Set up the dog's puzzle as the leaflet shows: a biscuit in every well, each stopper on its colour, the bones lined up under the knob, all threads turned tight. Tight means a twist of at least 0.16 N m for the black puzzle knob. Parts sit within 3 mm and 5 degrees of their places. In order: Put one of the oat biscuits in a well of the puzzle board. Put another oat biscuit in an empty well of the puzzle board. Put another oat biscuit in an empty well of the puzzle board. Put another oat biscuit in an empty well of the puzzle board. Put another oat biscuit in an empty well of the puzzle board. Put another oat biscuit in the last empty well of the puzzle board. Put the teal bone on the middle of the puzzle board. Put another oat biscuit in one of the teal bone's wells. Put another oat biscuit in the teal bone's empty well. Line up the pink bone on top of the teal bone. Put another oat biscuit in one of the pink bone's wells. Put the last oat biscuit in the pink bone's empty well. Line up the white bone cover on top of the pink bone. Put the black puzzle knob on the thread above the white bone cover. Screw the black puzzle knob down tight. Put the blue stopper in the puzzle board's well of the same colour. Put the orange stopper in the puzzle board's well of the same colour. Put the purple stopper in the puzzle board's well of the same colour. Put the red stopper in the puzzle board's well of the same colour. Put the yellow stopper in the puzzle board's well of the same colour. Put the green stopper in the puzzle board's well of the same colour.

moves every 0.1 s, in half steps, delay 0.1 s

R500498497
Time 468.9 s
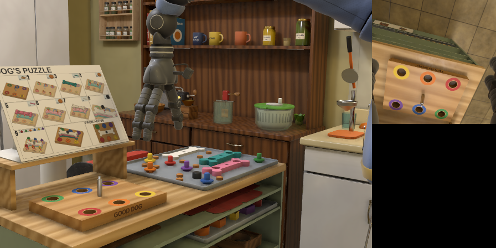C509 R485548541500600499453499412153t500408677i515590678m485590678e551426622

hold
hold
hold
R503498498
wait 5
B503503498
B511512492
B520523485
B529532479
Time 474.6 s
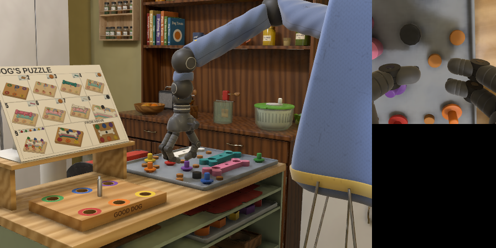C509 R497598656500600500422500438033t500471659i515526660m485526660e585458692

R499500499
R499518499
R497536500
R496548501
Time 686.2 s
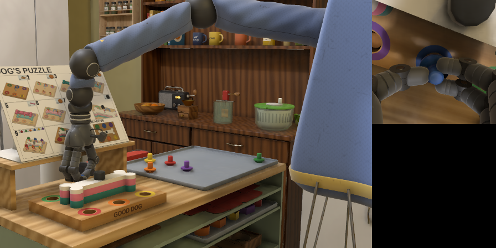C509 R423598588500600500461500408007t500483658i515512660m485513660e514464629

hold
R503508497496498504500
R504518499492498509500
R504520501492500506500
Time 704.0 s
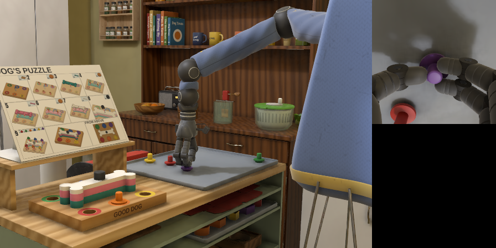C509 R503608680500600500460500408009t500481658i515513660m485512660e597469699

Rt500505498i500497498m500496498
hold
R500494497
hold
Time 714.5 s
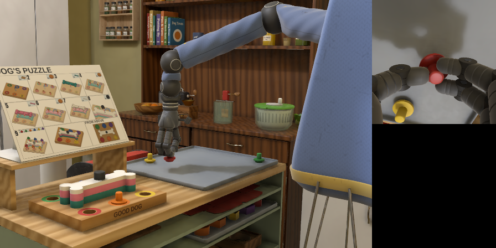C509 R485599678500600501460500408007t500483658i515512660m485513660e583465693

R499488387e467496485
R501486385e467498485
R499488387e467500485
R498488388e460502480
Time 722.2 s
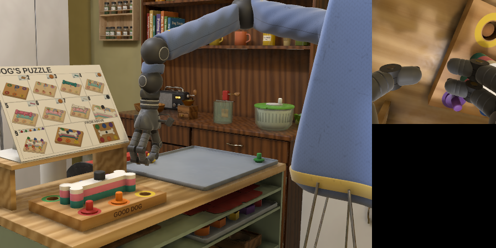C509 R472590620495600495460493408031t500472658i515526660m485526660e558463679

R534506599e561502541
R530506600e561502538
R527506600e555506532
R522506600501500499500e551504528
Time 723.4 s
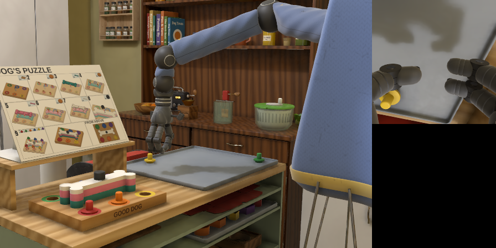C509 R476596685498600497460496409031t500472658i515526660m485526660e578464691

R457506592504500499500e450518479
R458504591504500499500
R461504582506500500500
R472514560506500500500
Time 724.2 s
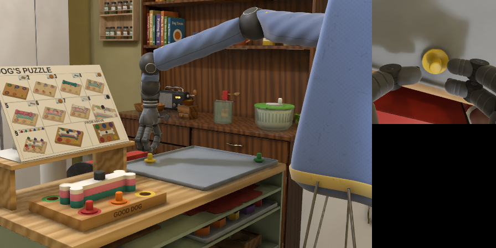C509 R465601710500600500460500408031t500472658i515526660m485526660e565472685

hold
hold
hold
R499496496
hold
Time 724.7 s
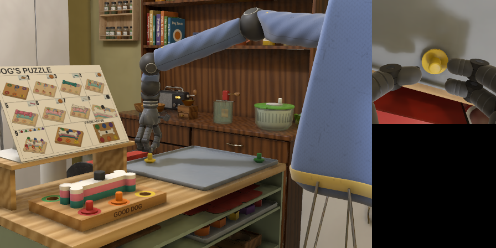C509 R465601710500600500460500408031t500472658i515526660m485526660e565472685

hold
R501496496
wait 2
R501510499
R503524497
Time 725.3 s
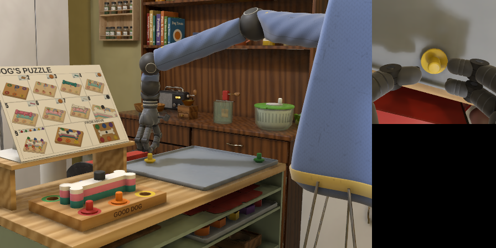C509 R465601710500600500460500408031t500472658i515526660m485526660e565472685

R503528497
R500522497t500505500i500496500m500496500
R501514496t500506500i500495500m500495500
R501504496m500495500
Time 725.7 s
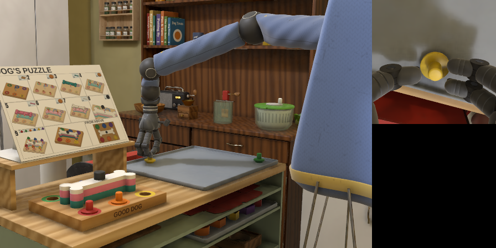C509 R465608710500600500460500408025t500476658i515523660m485523660e564476685

Rt500503500i500495500m500495500
Rt500502500i500495500m500495500
Rt500502500i500495500m500495500
Rt500503500i500495500m500495500
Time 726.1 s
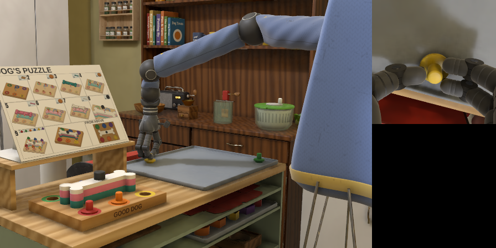C509 R465608710500600500460500408016t500479658i515517660m485517660e564476685

Rt500503500i500495500m500495500
Rt500504500i500495500m500495500
Rt500499500i500495500m500495500
Rt500501499i500499499m500499499
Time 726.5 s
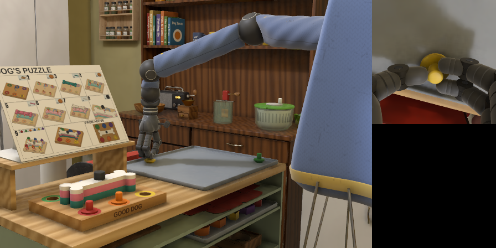C509 R465608710500600500460500408009t500481659i515512660m485512661e564476685

Rt500504497i500498498m500497498
Rt500508496i500497497m500496497
R501494496
R503474492t500507497i500494497m500494497
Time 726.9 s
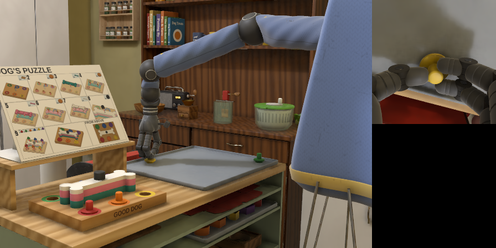C509 R465608710500600500460500408007t500483657i515513660m485512660e564476685

R507456484t500506498
R518456453
R529470419e526476511
R535478402
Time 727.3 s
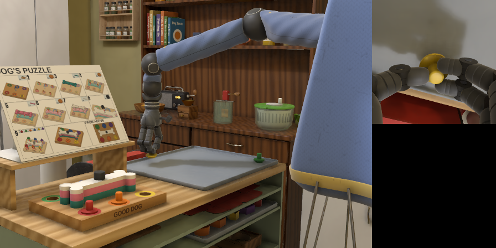C509 R469600698499600501460500408007t500483657i515513660m485512660e570470688

R538484399
R536486398
R536486398e514492506
R533486398e507490501
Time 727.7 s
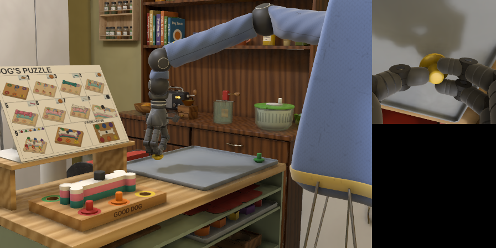C509 R477597677499600501460500408007t500484657i515513660m485512660e576466690

R532486394
R526486394
R521484394
R515486394e476494487
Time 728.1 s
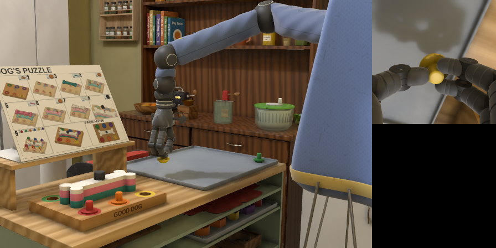C509 R482594657499600501460500409007t500484657i515513660m485512660e576465690

R511486392
R505486392
R499486393
R491484393e446494466
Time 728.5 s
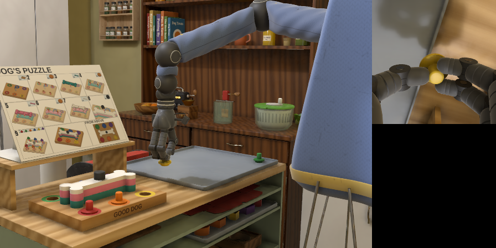C509 R483592634499600500460500409007t500484657i515513660m485512660e569463686

R487484394
R481484394
R478486394
R475486397
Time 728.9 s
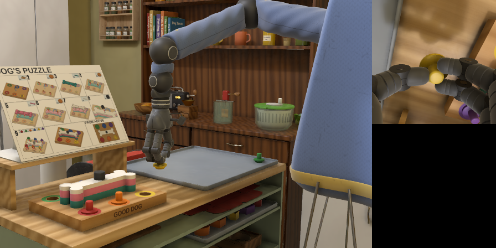C509 R478589609500600500460500409007t500484657i515513660m485512660e556462677

R474486395e433496445
R475494397
R475502400
R480522415
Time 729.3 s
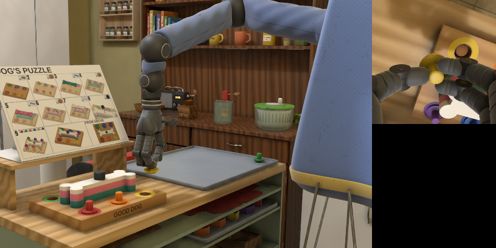C509 R473588591500600500460500409007t500484657i515513660m485512660e541462665

R486538438
R493544465
R497538483
R501522493e493516496
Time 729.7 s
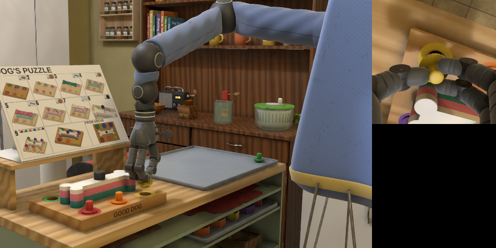C509 R471597582500600500460500409007t500484657i515513660m485512660e534469659

R500504497
R500496497
hold
R501500499
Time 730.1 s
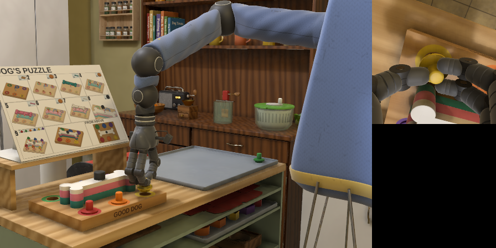C509 R471598582500600500460500409007t500484657i515513660m485512660e534469659

R503508500496500504500
R503516500492500509500
R503520500t500505499i500493497
R503518497
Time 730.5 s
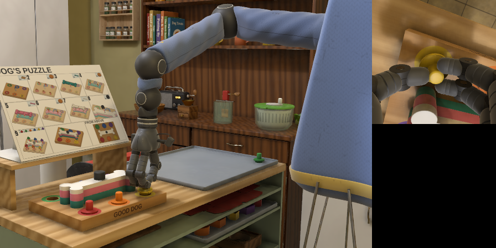C509 R472602582496600496460495409007t500483658i515513660m485512660e537473663

R500510494
hold
Rt500506497i500494497
hold
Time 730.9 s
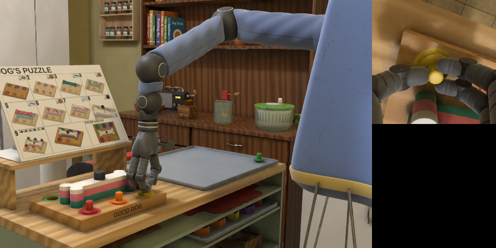C509 R472602582496600496460495409007t500483658i515513660m485512660e537474663

Ri500495497
Rt500502498i500499498m500499498
R500498497t500495500i500507500m500507500
Rt500490501i500511500m500511500
Rt500489502i500512501m500512500
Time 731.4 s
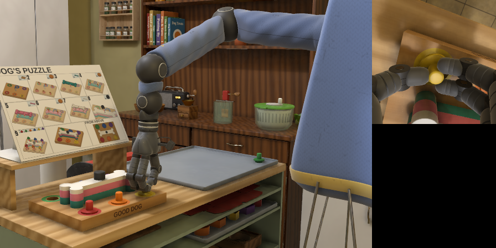C509 R471602582496600496460494409016t500479658i515518659m485518660e537474663

Rt500493501m500509500
Rt500498500m500504500
Ri500501500
hold
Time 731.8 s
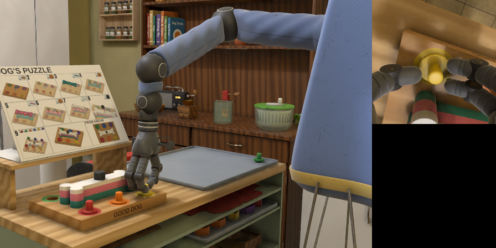C509 R471602582496600496460495409030t500473658i515526660m485526660e537474663

R501494499
R501474499
R506452503
R524448527e534464525
R546460553e555468544
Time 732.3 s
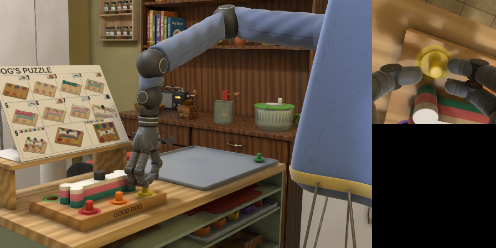C509 R472596583496600496460494409030t500473658i515526660m485526660e541468666

R558478572e572484560
R564494580501500499500e577494562
R564500583e580496559
R565500582
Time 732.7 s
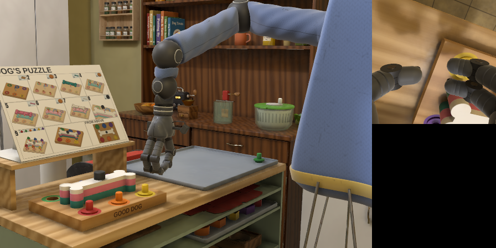C509 R485592599496600496460495409030t500473658i515526660m485526660e557465679

R567500580
R568502582e589504552
R565502582503500497500e588500548
R565500582e592500543
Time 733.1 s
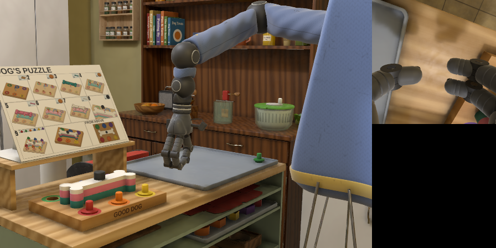C509 R499593618496600497460495409030t500473658i515526660m485526660e577465690

R565502582e594504539
R564500583e601502538
R565500582e598506532
R565500579e599506528
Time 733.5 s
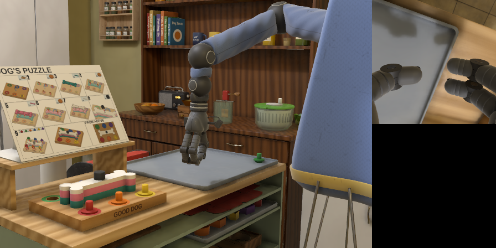C509 R513594636497600497460496408030t500473658i515526660m485526660e598465699

R565500582503500497500
R567500583
R565500582
R565502582e602510514
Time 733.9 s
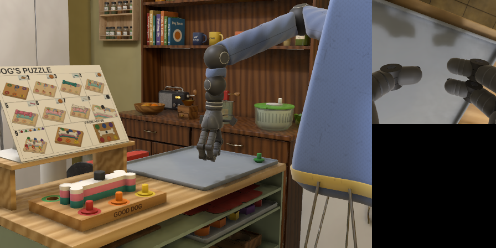C509 R528594655497600498460497408030t500473658i515526660m485526660e621467703

R565500582e595504507
R565498582501500499500
R564500580
R565500582503500497500
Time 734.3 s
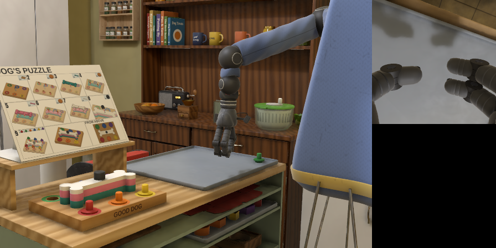C509 R542595673498600498460497408030t500473658i515526660m485526660e642469704

R565500582e578512495
R565500582e578510493
R565500582
R565500582
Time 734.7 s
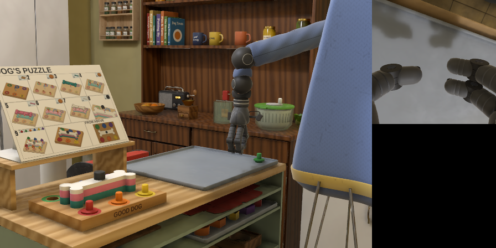C509 R558596694499600498460498408030t500473658i515526660m485526660e660472703

R565500582503500497500
R564500580e559514488
R561500577e551512488
R556502569e541514490
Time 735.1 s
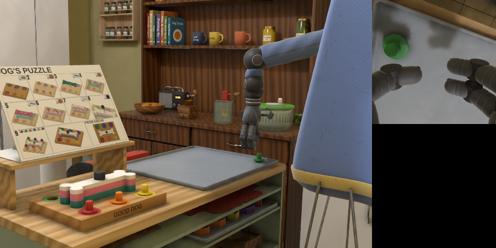C509 R570597710499600499460499408030t500473658i515526660m485526660e674476700

R540512551e525514494
R523520528e514512497
R510514510
hold
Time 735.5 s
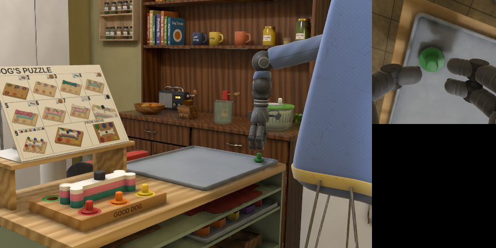C509 R578600719500600499460499408030t500473658i515526660m485526660e678478699

hold
hold
R500512497
R499526496
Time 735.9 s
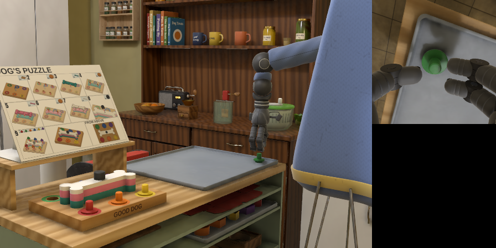C509 R578601719500600499460500408030t500473658i515526660m485526660e678478699

R499528496
R500522497t500505500i500496500m500496500
R501512499i500495500m500495500
R500504497t500505500i500495500
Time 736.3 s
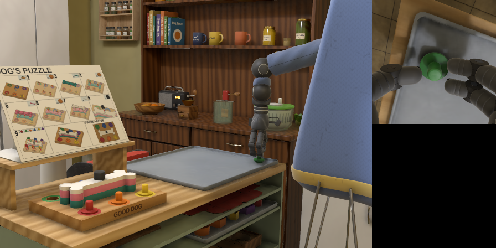C509 R578607720500600499460500408026t500475658i515524660m485524660e676479700

Rt500503500i500495500m500495500
Rt500502500i500495500m500495500
Rt500502500i500495500m500495500
Rt500503500i500495500m500495500
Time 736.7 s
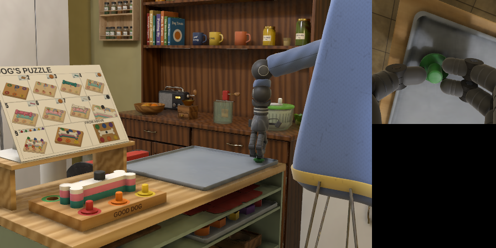C509 R578607720500600500460500408015t500480659i515517660m485517660e676480700

Rt500504500i500495500m500495500
Rt500504500i500495500m500495500
Rt500499500i500500499m500495500
Rt500501499i500498499m500499500
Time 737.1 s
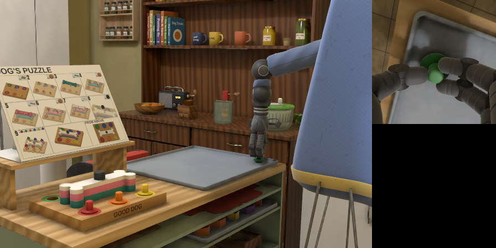C509 R578607720500600500460500408009t500482659i515514661m485513660e676479700

Rt500504497i500496498m500498498
Rt500507496i500495497m500497497
R500492497t500505497i500496498m500498498
R500472494t500505498i500495498m500497498
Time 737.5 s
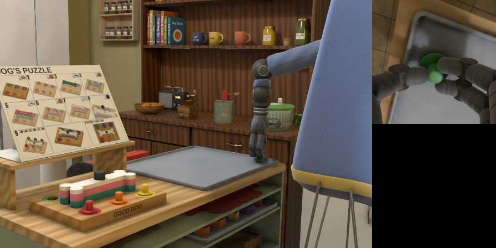C509 R578607720500600500460500408008t500483658i515513660m485512659e676479700

R493450490
R469444469m500496498e479480504
R440452447t500505498e449472512
R423470430501500499500t500506498e429470514
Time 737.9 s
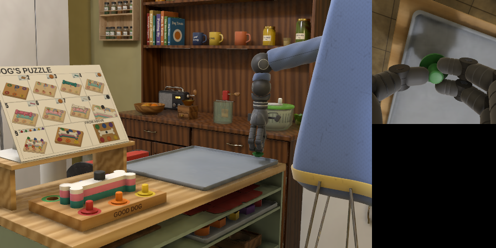C509 R571597714500600500460500408008t500483658i515513660m485513659e672475701

R419484425i500494498m500495498
R418486424t500506497i500494497
R418486424i500493497
R419488423e410482509
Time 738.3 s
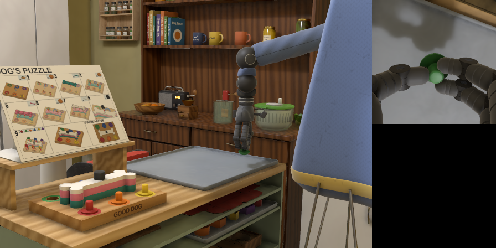C509 R556595700500600501460501408007t500483658i515513660m485512660e654471704

R419488423e405480505
R416486423e405486502
R416488423e408490499
R418488424e402488493
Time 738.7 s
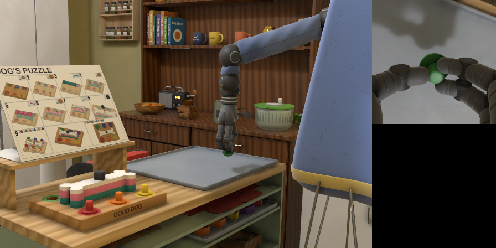C509 R538593684500600500460501408007t500483658i515513660m485512660e633466704

R418488424
R418488424
R418488424e404492484
R416488423
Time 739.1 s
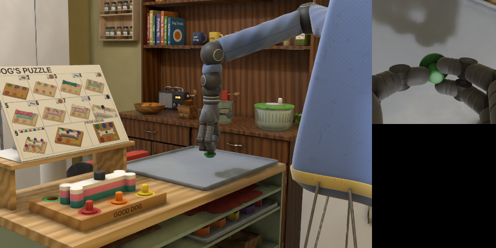C509 R519591668500600500460500408007t500483658i515513660m485512660e610464701

R418486424
R419488423e402498471
R418488424e404496467
R418490421500498500500e404500464
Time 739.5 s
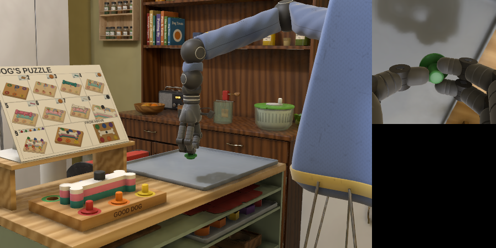C509 R499589650501600500460500408007t500483658i515513660m485512660e588462694

R418490424e405502459
R418488424e412498458
R418486424
R416486423
